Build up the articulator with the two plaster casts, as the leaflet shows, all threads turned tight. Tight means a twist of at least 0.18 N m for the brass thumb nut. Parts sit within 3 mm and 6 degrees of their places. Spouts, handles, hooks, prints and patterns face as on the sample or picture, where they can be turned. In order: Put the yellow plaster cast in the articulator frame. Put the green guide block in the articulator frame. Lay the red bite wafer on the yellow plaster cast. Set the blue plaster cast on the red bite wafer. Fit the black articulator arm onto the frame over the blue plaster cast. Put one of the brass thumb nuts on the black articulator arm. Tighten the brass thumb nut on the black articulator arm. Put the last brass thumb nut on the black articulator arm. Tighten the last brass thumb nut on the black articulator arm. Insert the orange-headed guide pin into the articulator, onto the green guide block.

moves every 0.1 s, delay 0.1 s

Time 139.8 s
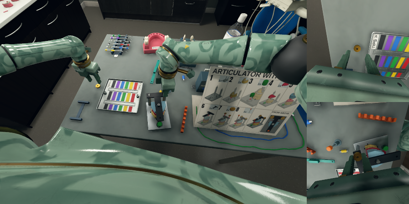C560 R513619332500600500496500400024e571540295 L421634361500600500597500475046e387552302 E515560

R501500498499553500500
R500500498499553500500
R500500498499553499500e502512498
R500500497499553499500
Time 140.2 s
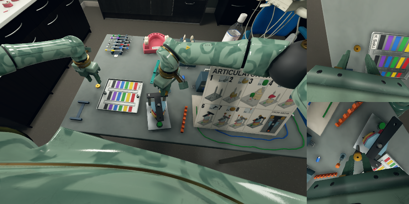C560 R513619332499600500427500432024e573543294 L421634361500600500597500475046e387552302 E515560

R500500497500553500500
R499500497500553500500
R499501497499553500500
R499501497499553500500
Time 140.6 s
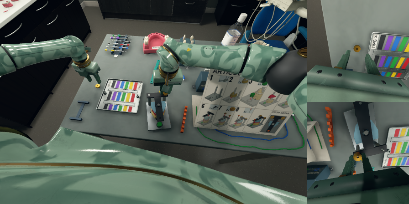C560 R513619332500600501400500504024e574547293 L421634361500600500597500475046e387552302 E515560

R498501497499553500500
R498501497499553500500
R498501497499552500500
R498501498499553500500
